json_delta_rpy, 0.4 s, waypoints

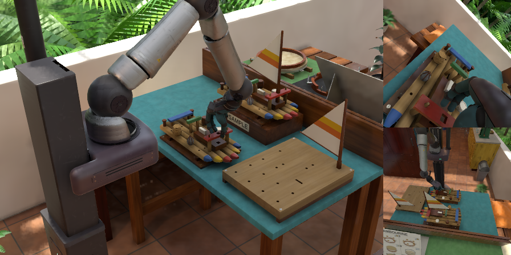R 508 106 112, 6 -2 -100, -1 100 -2, 32, tips 15 22 124, 24 70 125, 6 70 125, -10 42 57, -22 41 51. Base. Camera -421 -1022 986, 51 70 -50, 80 -60 -3

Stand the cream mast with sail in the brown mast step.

{"arm": {"position": {"x": 68.6, "y": -94.5, "z": 80.2}, "rotation": {"roll": 0.1, "pitch": -8.9, "yaw": -25.1}, "grip": 0.35, "thumb": {"thumb_x": 0.1, "thumb_y": -0.1, "thumb_z": 0.0}, "index": {"index_x": 0.0, "index_y": 1.4, "index_z": 0.0}, "middle": {"middle_x": 0.0, "middle_y": 1.4, "middle_z": 0.0}, "ring": {"ring_x": 0.1, "ring_y": -2.8, "ring_z": 8.6}, "little": {"little_x": 0.8, "little_y": -2.2, "little_z": 8.0}}}
